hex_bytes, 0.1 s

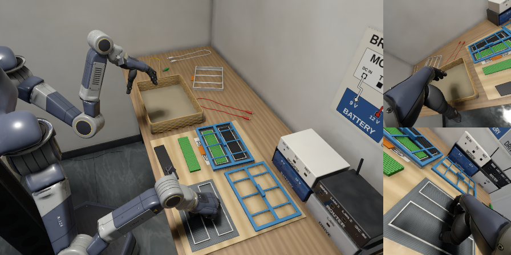R 39 797 431, 0 100 0, 95 0 32, 17, tips 17 24 106, 17 68 107, 6 43 69, -10 40 61, -21 40 55. L -201 558 847, 0 100 0, -83 0 -56, 96, tips 15 12 123, 21 -106 124, 4 -106 125, -13 -107 122, -28 -104 102. Base. Camera 804, 0 68 73, 100 0 0

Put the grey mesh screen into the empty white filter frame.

800800800800800800FA98008008008008008008008007F480180D7F47F87FE7EC800800800800800800000800800800800800800800800800800800800800800800800800800
